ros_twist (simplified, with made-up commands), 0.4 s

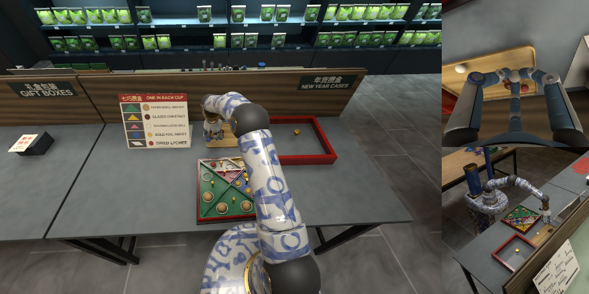R 683 146 65, 21 -5 -98, 69 72 11, 17, tips 0 -17 145, 13 8 146, -15 8 145. Base. Camera 18 147 750, 65 -3 -76, -5 -100 0

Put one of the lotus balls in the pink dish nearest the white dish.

twist: {linear: {x: -0.204, y: -0.073, z: 0.046}, angular: {x: -0.02, y: 0.00, z: 1.00}}
gripper: {position: 0.002}
thumb: {thumb_x: 0.000, thumb_y: 0.000, thumb_z: 0.000}
index: {index_x: 0.000, index_y: 0.000, index_z: 0.000}
middle: {middle_x: 0.000, middle_y: 0.000, middle_z: 0.000}
cmd_vel: {linear: {x: 0.000, y: 0.000}, angular: {z: 0.000}}
